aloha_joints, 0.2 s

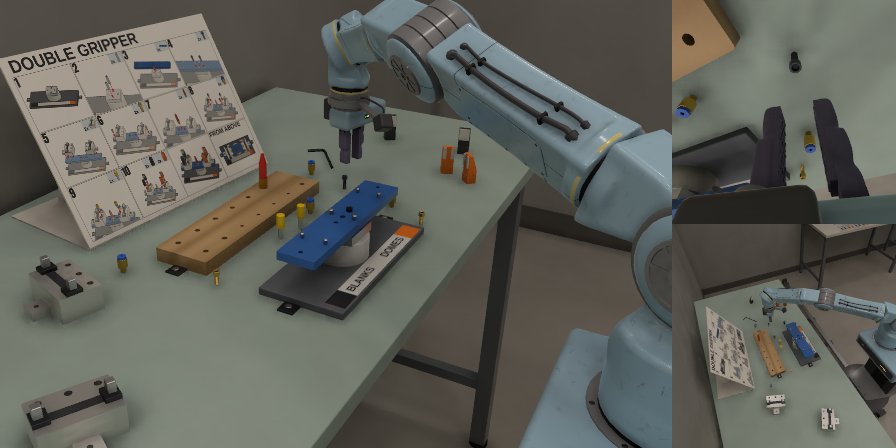R joints 27 73 -32 40 7 87 -60, 634 -420 73, 0 1 -100, -22 -97 0, 20. Torso joints 576. Base. Camera 94 651 549, 41 -79 -45, -88 -47 2
[0.467, 1.267, -0.566, 0.702, 0.122, 1.522, -1.055, 0.28, 0.576, 0.000, 0.000, 0.000]

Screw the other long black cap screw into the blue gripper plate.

[0.485, 1.312, -0.556, 0.644, 0.120, 1.517, -1.070, 0.28, 0.577, 0.000, 0.000, 0.000]
